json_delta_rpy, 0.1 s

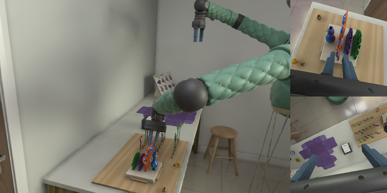R 633 -107 663, 0 0 -100, 0 100 0, 110. L 678 400 135, -12 58 -80, 98 20 0, 19. Camera 198 1366 688, 46 -84 -26, -87 -49 3

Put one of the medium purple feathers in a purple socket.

{"left": {"position": {"x": 0.2, "y": -1.4, "z": 2.0}}}
